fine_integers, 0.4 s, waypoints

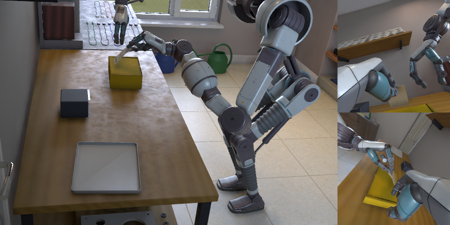R 741 -221 920, -1 -1 -100, 32 95 -1, 38, tips 21 29 153, 30 87 154, 6 87 154. L 713 -81 928, 81 -32 -50, -56 -16 -81, 0, tips 22 -49 153, 25 -65 155, 9 -56 79. Base. Camera 1028 1817 1633, -24 -85 -48, -97 22 9
74074,-22070,91988,-5097,-30967,191,3766,2091,2886,15350,2989,8677,15440,553,8707,15439,71262,-8098,92795,-16953,17217,-12813,0,2152,-4885,15268,2501,-6470,15478,857,-5567,7884,0,0,0

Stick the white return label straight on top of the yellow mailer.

75512,-15896,90982,-5097,-30967,188,3175,2141,3436,15250,2988,8481,15389,553,8438,15430,70175,-7915,89667,-16940,17228,-12791,0,2252,-5581,15052,2627,-5704,15196,856,-5479,7877,5,-18,-1
